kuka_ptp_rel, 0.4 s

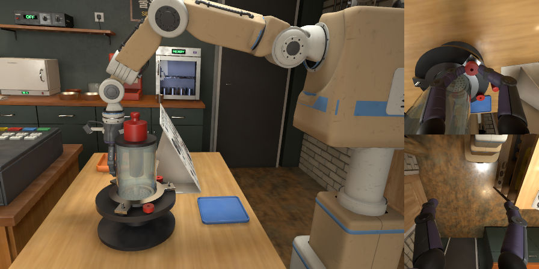R joints 142 5 -117 78 -84 54 64, 385 -139 474, 0 0 -100, 0 100 0, 126, tips 0 -74 146, 0 74 147. L joints 7 108 -68 76 -32 29 -103, 106 726 152, 0 0 -100, 100 -6 0, 20, tips 0 19 146, 0 -18 146. Torso joints 607. Base. Camera -648 558 480, 96 -11 -27, -10 -99 4

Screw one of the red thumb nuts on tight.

L: PTP_REL {A1 0.16, A2 -0.18, A3 -0.43, A4 0.23, A5 0.39, A6 -0.36, A7 0.19}
L: GRIP(5.8)
